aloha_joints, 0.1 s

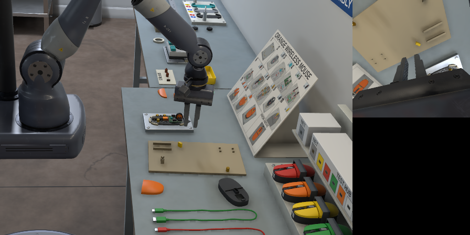R joints 4 38 94 0 48 101, 489 -26 890, -1 0 -100, -96 26 1, 17. Torso joints 503. Base. Camera 176 -1511 1697, 16 87 -46, 99 -14 8
[0.063, 0.670, 1.639, 0.003, 0.842, 1.771, 0.16, 0.503, 0.000, 0.000, 0.000]

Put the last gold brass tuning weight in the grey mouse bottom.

[0.163, 0.732, 1.511, -0.007, 0.903, 1.776, 0.16, 0.503, 0.000, 0.000, 0.000]
